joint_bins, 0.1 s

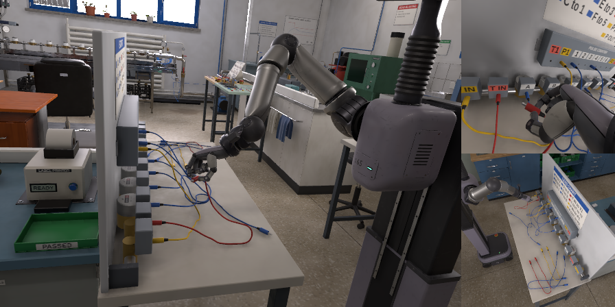R joints 138 32 23 124 44 45 -16, 527 -129 1002, 35 38 -86, 73 -68 0, 2, tips 15 28 90, 16 47 92, 5 38 52, -9 36 47. Torso joints 817. Base. Camera 677 632 1352, -28 -90 -32, -96 26 10

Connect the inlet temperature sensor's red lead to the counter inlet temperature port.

128 123 129 121 145 132 128 0 128 128 128 128 128 128 128 128 128 128 128 128 128 128 128 128
